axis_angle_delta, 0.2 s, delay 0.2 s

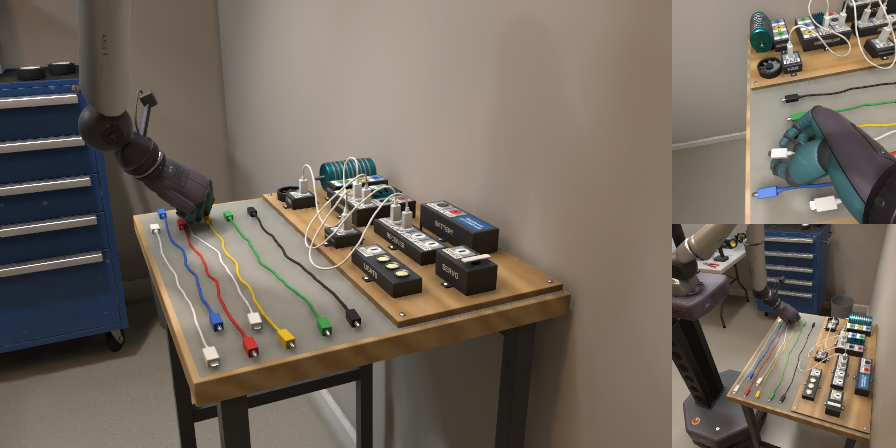R 437 240 837, 9 63 -77, 88 -41 -23, 10, tips 16 29 124, 15 64 125, 6 43 74, -10 41 63, -22 40 57. Base. Camera 265 -842 1190, 36 87 -34, 92 -39 -2

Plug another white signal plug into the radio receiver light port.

position: -0.1 -0.6 1.4; rotation: -0.23 -0.41 0.89 4.4; gripper: 0.9; thumb: 0.0 0.0 0.0; index: -0.1 0.0 0.0; middle: 0.0 0.0 0.0; ring: 0.0 0.0 0.2; little: 0.0 0.0 0.1
base: 0.0 0.0 0.0
